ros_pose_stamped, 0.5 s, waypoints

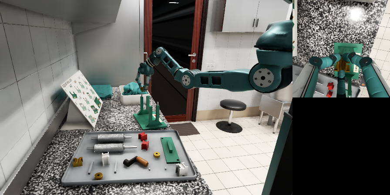R 589 -444 1038, 20 -7 -98, -98 5 -20, 21, tips 0 -11 152, 10 6 153, -30 17 154. Base. Camera 417 651 1358, 13 -93 -33, -99 -14 1
pose: {position: {x: 0.5885, y: -0.4436, z: 1.0382}, orientation: {x: -0.684, y: 0.722, z: -0.095, w: 0.046}}
gripper: {position: 0.0208}
thumb: {thumb_x: 0.0000, thumb_y: -0.0108, thumb_z: 0.1524}
index: {index_x: 0.0096, index_y: 0.0056, index_z: 0.1527}
middle: {middle_x: -0.0296, middle_y: 0.0171, middle_z: 0.1537}
base: {forward: 0.0000, left: 0.0000, turn_left: 0.000}

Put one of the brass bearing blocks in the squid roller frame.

pose: {position: {x: 0.5817, y: -0.4445, z: 0.9594}, orientation: {x: -0.681, y: 0.728, z: -0.065, w: 0.048}}
gripper: {position: 0.0061}
thumb: {thumb_x: 0.0000, thumb_y: -0.0082, thumb_z: 0.1513}
index: {index_x: 0.0077, index_y: 0.0046, index_z: 0.1515}
middle: {middle_x: -0.0095, middle_y: 0.0056, middle_z: 0.1458}
base: {forward: 0.0001, left: 0.0000, turn_left: 0.000}
